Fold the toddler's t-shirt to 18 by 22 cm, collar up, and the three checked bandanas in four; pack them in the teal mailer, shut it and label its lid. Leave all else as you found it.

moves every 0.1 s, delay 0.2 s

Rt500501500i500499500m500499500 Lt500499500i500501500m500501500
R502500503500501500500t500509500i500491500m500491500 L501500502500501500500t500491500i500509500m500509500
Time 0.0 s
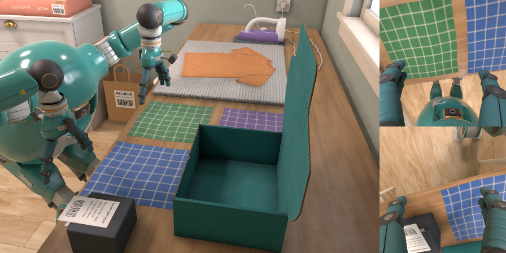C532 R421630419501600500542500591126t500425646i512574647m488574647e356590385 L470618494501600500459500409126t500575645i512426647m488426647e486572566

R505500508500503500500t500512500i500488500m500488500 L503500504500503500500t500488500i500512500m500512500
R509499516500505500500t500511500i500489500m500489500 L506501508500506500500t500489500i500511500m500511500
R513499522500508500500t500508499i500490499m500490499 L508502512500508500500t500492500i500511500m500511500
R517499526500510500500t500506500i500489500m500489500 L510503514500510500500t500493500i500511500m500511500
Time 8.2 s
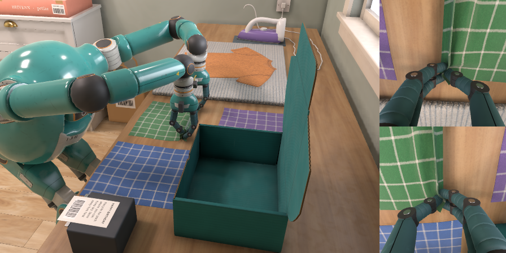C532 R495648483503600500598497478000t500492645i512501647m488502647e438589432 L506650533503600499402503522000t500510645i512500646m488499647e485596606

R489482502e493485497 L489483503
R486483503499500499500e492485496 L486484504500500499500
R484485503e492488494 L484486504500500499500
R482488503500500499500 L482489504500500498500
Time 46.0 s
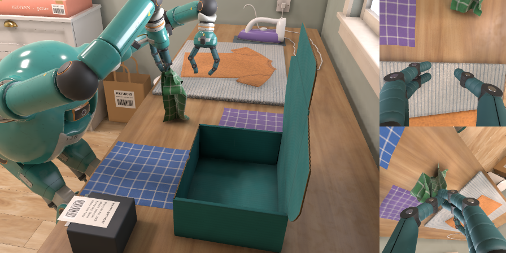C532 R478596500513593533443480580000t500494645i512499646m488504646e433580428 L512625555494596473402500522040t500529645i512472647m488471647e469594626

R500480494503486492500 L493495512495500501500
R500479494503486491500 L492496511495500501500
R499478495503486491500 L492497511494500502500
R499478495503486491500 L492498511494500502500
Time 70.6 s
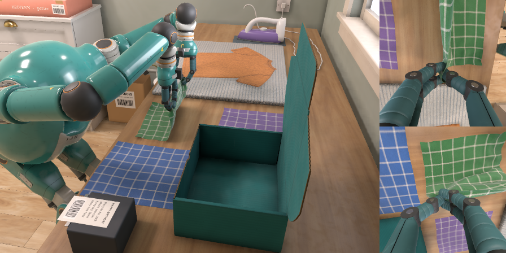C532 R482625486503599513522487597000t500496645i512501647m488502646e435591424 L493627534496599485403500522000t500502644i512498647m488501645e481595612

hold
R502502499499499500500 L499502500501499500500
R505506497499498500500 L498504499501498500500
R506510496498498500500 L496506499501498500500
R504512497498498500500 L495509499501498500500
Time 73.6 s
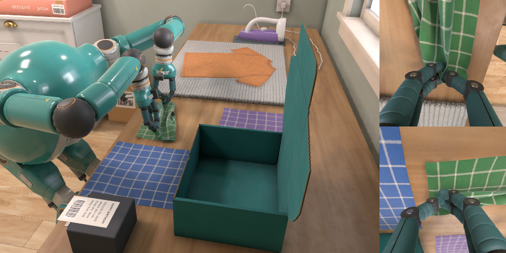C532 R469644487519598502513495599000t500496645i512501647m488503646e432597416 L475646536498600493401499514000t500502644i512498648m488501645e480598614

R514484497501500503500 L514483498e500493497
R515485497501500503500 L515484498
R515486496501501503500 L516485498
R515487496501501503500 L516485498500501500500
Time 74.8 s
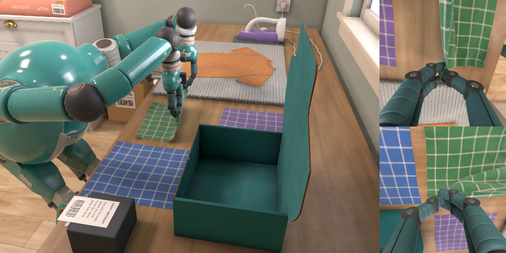C532 R489630484505600506514493599000t500496645i512501647m488503646e438594427 L496631533498600492401499515000t500502644i512498648m488501645e485597607

R509511497500500501500e501502502 L510513499
R501504499 L500505500
R489497501500501498500 L488499503
R481495502499501497500 L479496504
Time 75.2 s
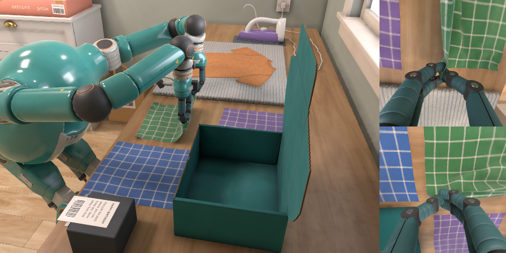C532 R494635483502600507514493599000t500496645i512501647m488503646e439595429 L502636532498600492401499515000t500502644i512498648m488501645e486599606

R478496502499500496500 L475497504
R479498502499500496500 L476499504e493493509
R480500502499500496500 L477501504
R481501502499501497500 L478502504
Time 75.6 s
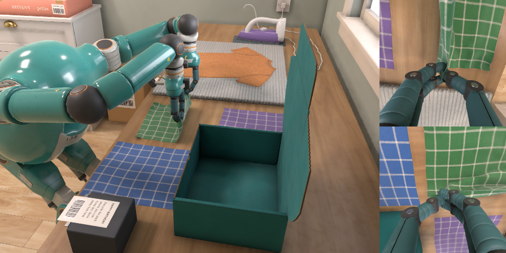C532 R486633484507600506514493599000t500496645i512501647m488503646e436594424 L493635533498600492401499515000t500502644i512498648m488501645e483597610

R482502502499501497500 L480503504
R482504502499500497500 L481505503
R483507502499500497500 L481508503
R483511502500500497500 L482512504
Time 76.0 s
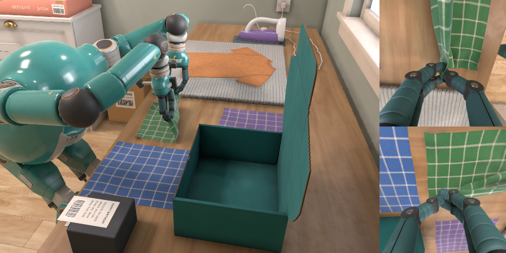C532 R479634485513599504514494599000t500496645i512501647m488503646e433594420 L484636535498600492401499515000t500502644i512498648m488501645e481596612

R483515502500500497500 L484515504
R484516502499501497500e496502494 L485517503
R485518502499501497500 L486519503
R487518502 L488519503
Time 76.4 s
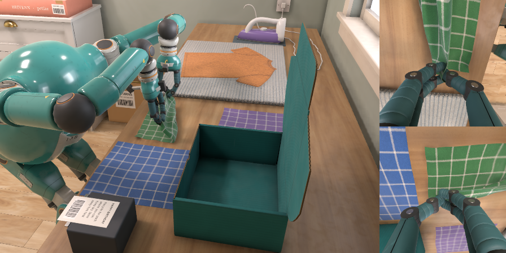C532 R472639486517598504514494599000t500496645i512501647m488503646e432596416 L477642536498600492401499515000t500502644i512498648m488501645e480597614

R490516501500500498500 L491516502500500500500
R493511500 L494511501
R496506500 L497506501
R498502500499500500500
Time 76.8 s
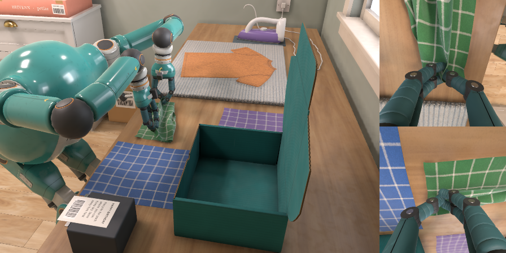C532 R467646487521598503514494599000t500496645i512501647m488503646e431598415 L473649536498600492401499515000t500502644i512498648m488501645e479598616

hold
R500500499
R501500499
R503498499500501501500 L503497500
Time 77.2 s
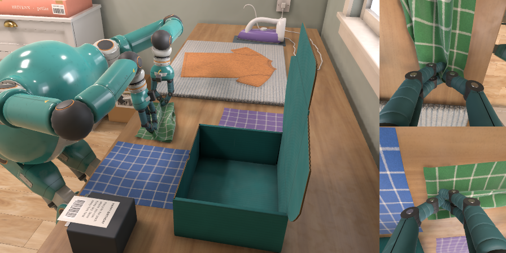C532 R466647487521598502514495599000t500496645i512501647m488503646e431599415 L472650537498600492401499515000t500502644i512498648m488501645e479598616

R505494499501501502500 L508494500499501499500
R509490498501501502500 L513490499499502498500
R512487498501502503500 L517487498499502498500
R513484498502502504500 L519484498499502498500
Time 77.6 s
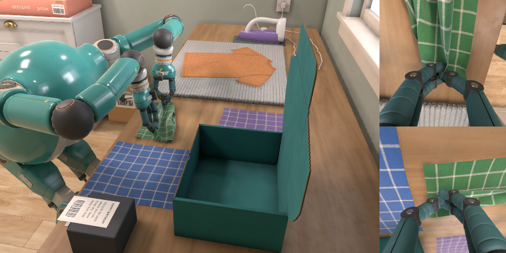C532 R468645487519598503515494599000t500496645i512501647m488503646e431598415 L475647536499600491401501517000t500502644i512498648m488501645e479598616

R514482497502502504500 L520482498499502498500
R514481497502502504500 L519481498499502498500
R514480497502503505500 L518480497498503497500
R514479497502502504500 L517480498
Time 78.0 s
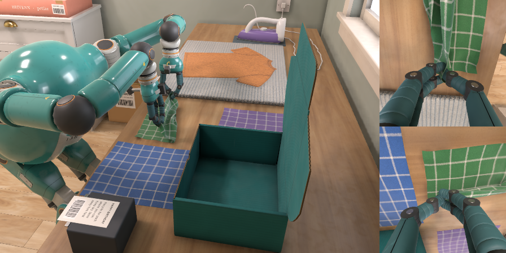C532 R474638486513599506518492598000t500496645i512501647m488503646e432596417 L484640535502599489402504519000t500502644i512498647m488501645e480597615

R514479497502501503500 L516479498498502498500m500521488e501494496
R513478497503501501500 L515478497497501499500e499492499
R512477496503501500500 L514477498496501500500e499495500
R512476496503501499500 L513476498496501501500
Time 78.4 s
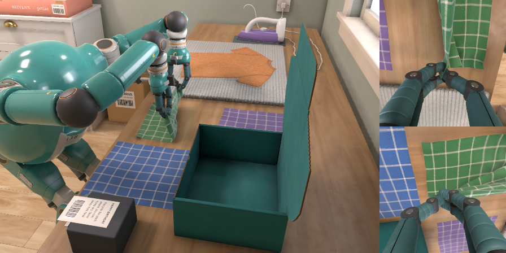C532 R479629486509599510521489597000t500496645i512501647m488503646e433592420 L491631534504599486403507521000t500503644i512498647m488501645e480595613

R513475497503500499500 L512475498496500501500
R512475496503500499500e499488505 L511474498495500501500
R512475496504500499500e498488504 L511475499495500501500
R512474497504500499500 L511475499496500501500
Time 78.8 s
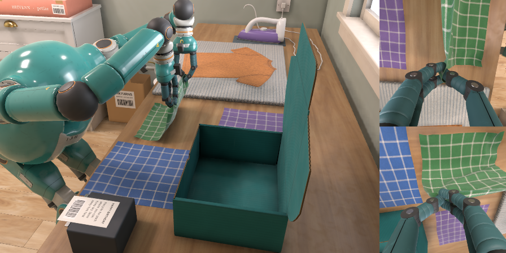C532 R485618484510598514521484596000t500496645i512501647m488502646e433588422 L496620533502598479403506521000t500503644i512498647m488501645e481593612

R512475497503500499500 L511475498496500500500
R513474496503500499500 L512474498496501500500
R513473496503500499500 L512473498496501501500
R514472496503500499500 L513471498495500501500
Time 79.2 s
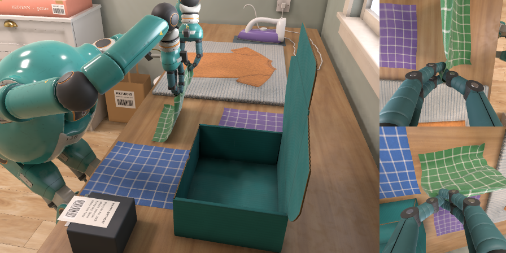C532 R490607483511597520520478595000t500496645i512501647m488502646e434584426 L501609532501596473403507521000t500503644i512498647m488501645e482592609

R515470496503501498500 L514470497495500500500m500521487
R514471496503501498500 L514472498495500500500
R512475497503500498500 L512475498496500500500
R508483498503500499500 L509482499496500500500
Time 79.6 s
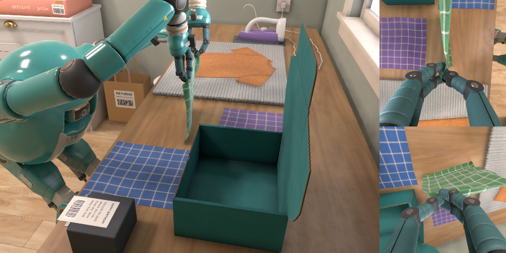C532 R496594481513596525520473594000t500496645i512501647m488502646e434578433 L507597530500594467402507521000t500503644i512498647m488501645e485589603

R503492498503500499500 L504492500496500500500
R495506501502500501500 L495507501498500502500
R487518503501500503500e497510481 L486518503500501503500e492505516
R482521503501500503500 L482521505501501503500
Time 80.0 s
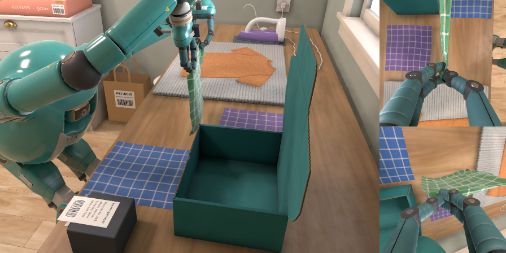C532 R497591481513595529520469593000t500495645i512501647m488502646e435577434 L508593530498593462402507521000t500503644i512498647m488501645e485589603

R479518504501500503500 L480518505
R477515505501499503500 L478516505500500503500
R477514505 L477514506500500503500
R476514505500500502500 L476514506501501503500
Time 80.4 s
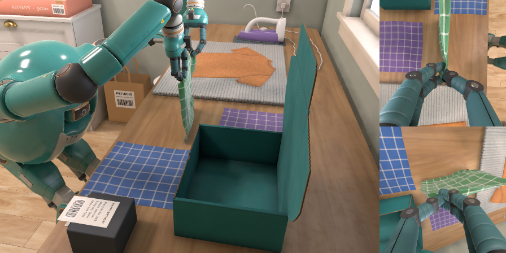C532 R488599483509595530520469593000t500495645i512501647m488502646e433582426 L500601532495593463402503521000t500503644i512498647m488501645e481591610

R475514505501500503500 L476514505
R476514505501500503500 L477514505500501503500
R477515505501500503500e494507487 L477515506500500503500
R477515505500499503500e493504488 L477515506501500503500
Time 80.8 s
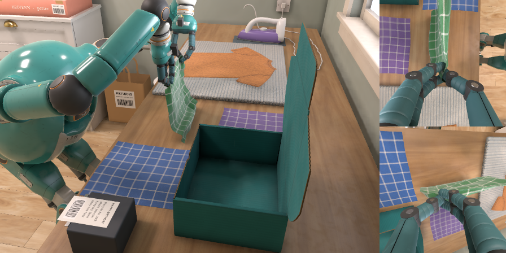C532 R478605485507595530521469593000t500495645i512501647m488502646e430586419 L490607534491593464403500522000t500502644i512498647m488501645e477592617

R477515504500499503500e494508488 L477515505
R477515504501500503500e495509489 L478515505500501502500
R478515505501500503500 L478516505500501503500
R478515505500500503500 L479515505
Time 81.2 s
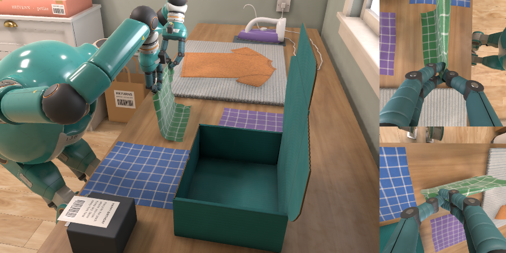C532 R469611488503595531521469593000t500495645i512501647m488502646e428589414 L480614536489593465403497523000t500502644i512498647m488501645e471592623

R478515505501499503500 L479515505501500503500
R479516504 L479516505
R479516504501500502500 L480517504500501502500
R480515504500500503500 L481516504500501502500
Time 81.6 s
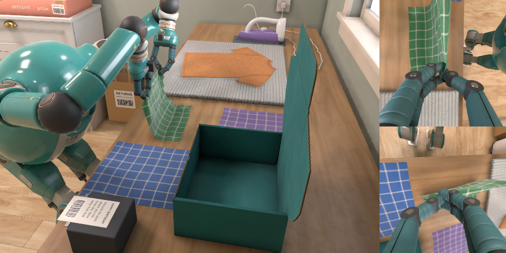C532 R459618490500595532522469593000t500495645i512501646m488502646e426593410 L470620538485593466403493523000t500502644i512498647m488501645e465591628

R482514504 L482514504500501503500
R487511503500499502500 L487511504
R491508502 L491508503500500501500
R495504501501500501500 L495504501
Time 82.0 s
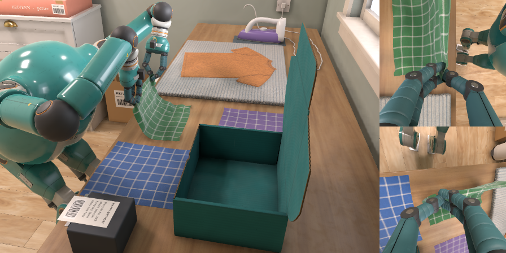C532 R452624491497595532522469593000t500495645i512501646m488502646e425596408 L463627540482592466403490524000t500502644i512498647m488501645e460590632

hold
hold
hold
R504500499499500500500 L503500500501500500500
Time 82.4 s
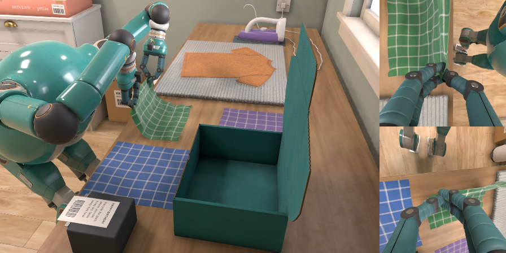C532 R450625492497594533522469592000t500495645i512501646m488502646e425597408 L462628540482592466403490524000t500502644i512498647m488501645e459590632

R508501498498500500500 L506500499503500499500
R513502498497499501500e505497506 L509501498504499498500
R516503497497499501500e505495507 L512503497504499498500
R517504497496499501500e506497507 L514504497505499497500
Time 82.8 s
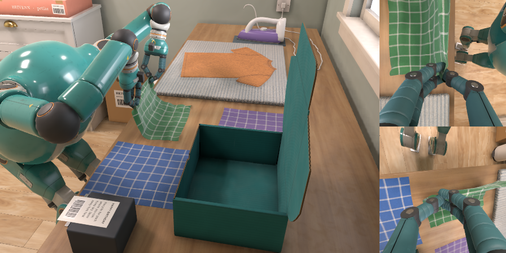C532 R454626491496595530522471593000t500496645i512501646m488502646e426596409 L464628540484594469403491523000t500502644i512498647m488501645e462590630

R517506497496499501500e508501509 L514506497506499497500
R516509497496499501500 L514508497505499498500
R515511497496499502500 L513511497505499499500
R514514497496499502500 L513513498505499499500
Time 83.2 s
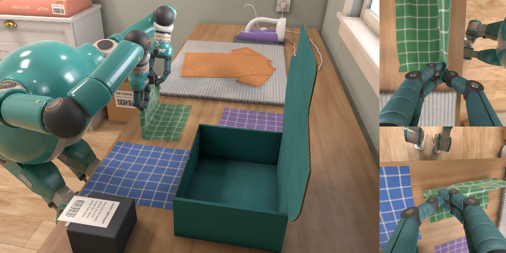C532 R461628490494597525521477595000t500496645i512501646m488502646e429596413 L470631539487596476403492521000t500502644i512498647m488501645e470593625

R514516497496499502500 L514515498504499499500e509504492
R513516498495499502500 L513516497504500499500e509503491
R513516498495499502500 L513515497505500499500
R513516497496499503500 L513515497505500499500
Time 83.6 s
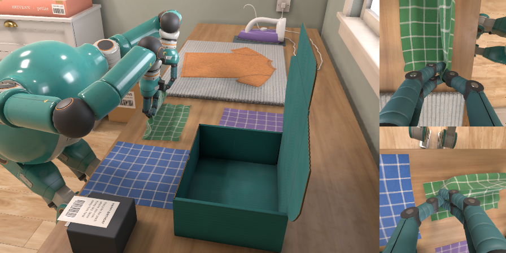C532 R467635489490598519520483597000t500496645i512501646m488503646e433598417 L476637538488598483402492520000t500502644i512498647m488501645e475595621

R513515497497499503500 L513515497504500500500
R514515497497500503500 L513515498504500500500
R513515498497500503500 L513514498504500500500
R512514498498500503500 L513513498504500500500
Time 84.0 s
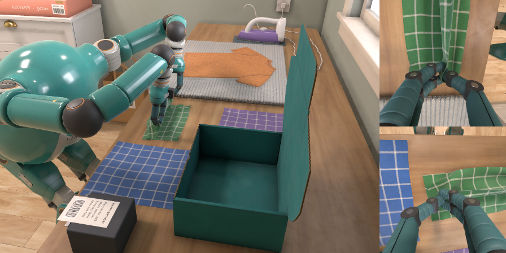C532 R473641487485598514519489598000t500496645i512501646m488503646e436601422 L481644536489599489402491519000t500502644i512498647m488501645e479598616

R511513497498500503500 L511512498504500500500
R509510498498500502500 L508510498503501500500
R506507499498500501500 L506507499502501500500
R503503499 L503503500501500500500
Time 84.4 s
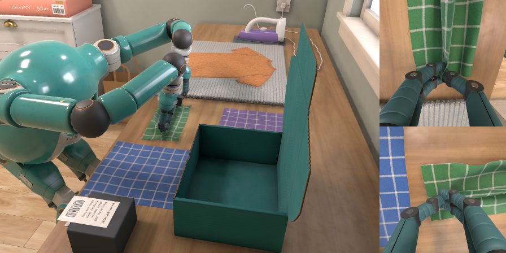C532 R477647487481598511519493598000t500496645i512501646m488503646e439604426 L486649535488599495402489519000t500502644i512498647m488501645e483601612

hold
R500500499500500500500
hold
Rt500528481i500476486 Lt500473482m500520488
R501500499t500518488i500487491m500488492 L502500500t500484489i500515490m500510493
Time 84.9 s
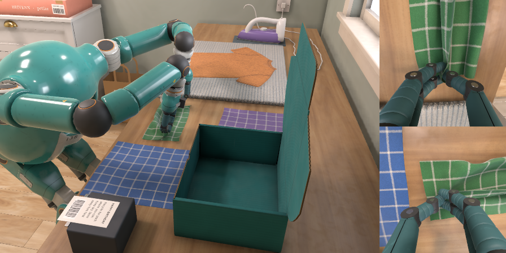C532 R478648486481598510519494598000t500496645i512501646m488503646e439604426 L487650535488599496402489519000t500502644i512498647m488501645e483602611

R502500499499500499500t500496497i500508498m500507498 L504500500t500506498i500494497m500490500
R504500499t500480501i500521500m500521501 L506500499501500499500t500520501i500480499m500477501
R506500499499500499500t500476502i500524501m500523501 L508500498t500524502i500476500
R507500499499500498500t500480502i500520501 L509500497500500499500t500525503i500479501m500474502
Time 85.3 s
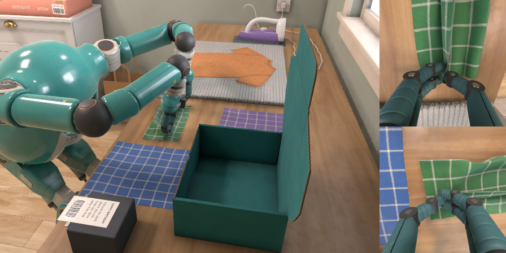C532 R479648486481598509519495598001t500490643i512508645m488509645e439604427 L489650535489599496402490519000t500507643i512492646m488495644e484602611

R507499499498500498500t500492500i500509500m500507500 L510500498500500499500t500511501i500491500m500488501
R507498499498500497500t500499500i500502500 L510498498501500498500t500502500i500498500m500496500
R508496499497500495500 L510496498502500497500t500498500m500501500
R508494498497500494500t500505499i500497500m500497500 L509494498503500497500
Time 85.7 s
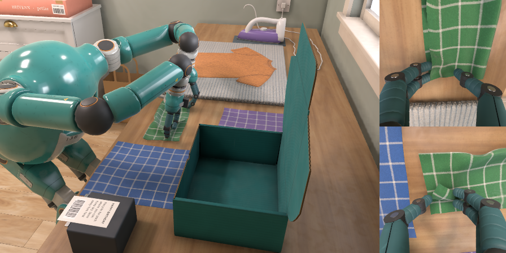C532 R482647485484599507519496598036t500473645i512526646m488525646e440603428 L493650534491600497402491519037t500528645i512474646m488473646e485603609

R506492499497500495500t500509498i500493499m500493499 L508492498502500498500
R503492498497500495500t500499500i500500501m500500501 L505491499502500498500
R501491499498500495500t500497501e497491497 L503491500501500498500
R500491499499500495500e496490496 L501491500500500498500e498493500
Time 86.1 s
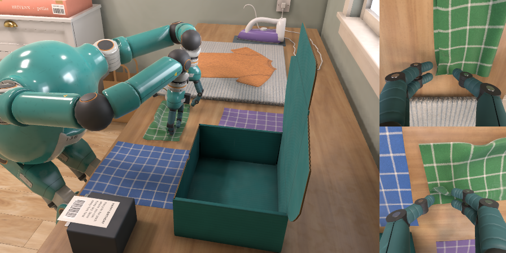C532 R485645485492600502519500598026t500479644i512522646m488522646e440600429 L496647533494600501402494518035t500526645i512475646m488475646e487603606

R499491499499500495500i500502500m500502500 L501491501500500498500
R498490498499500495500 L501490501500500498500
R498490498499500496500 L501490502500500498500
R498489498499500496500 L500490502499500498500
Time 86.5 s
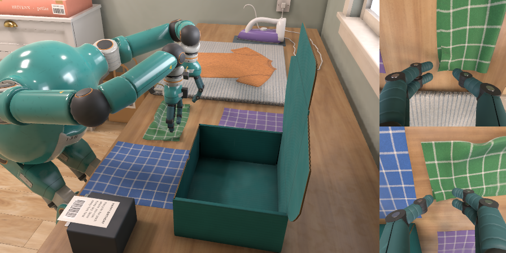C532 R485640484500600500519500598033t500474645i512525647m488525647e438596427 L497643534497600501402497518035t500526645i512475646m488475646e486600606

R497490499499500496500 L500490502
R497492499499500497500 L500492501500500499500
R498494499499500498500 L500495501
R499497499500500499500 L500497500
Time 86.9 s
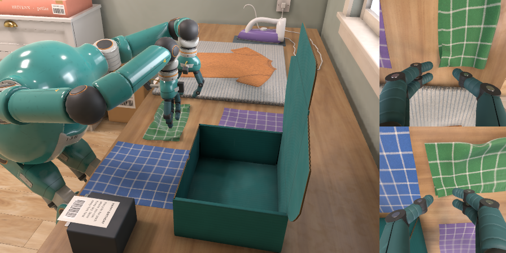C532 R484636483506600499519500598034t500474645i512525647m488525647e437594425 L497638534499600500402499518035t500526645i512475646m488475646e486599606

hold
hold
hold
R497500501t500498500i500501500m500501500 L500500498500498500500t500501500i500499500m500499500
R493500501 L500499495500494500500
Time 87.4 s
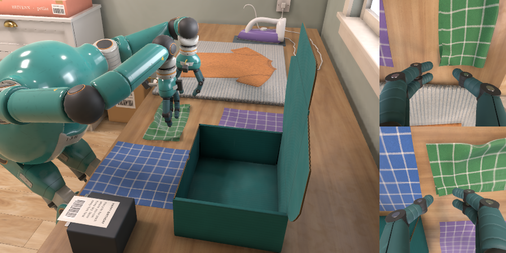C532 R484636483507600499519500598034t500474645i512525647m488525647e436594425 L497638534500600500402500518035t500526645i512475646m488475646e486599606

R489500501500499500500t500499500 L499499491500490500500
R486500501 L498499489501488500500
R484500502500499501500 L498499487501486501500
R483500502500499501500 L499498485500484501500
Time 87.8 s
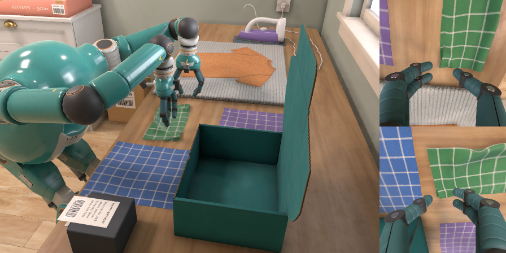C532 R480636483507600499518500598036t500473645i512526647m488526647e435594423 L497637532500600500400500508036t500527645i512474646m488474646e487599603

R483501502 L499498484500483501500
R484501502500499500500 L498499485500484500500
R486501502500498501500e496497495 L497500485500484500500
R487501502 L497500484501484501500
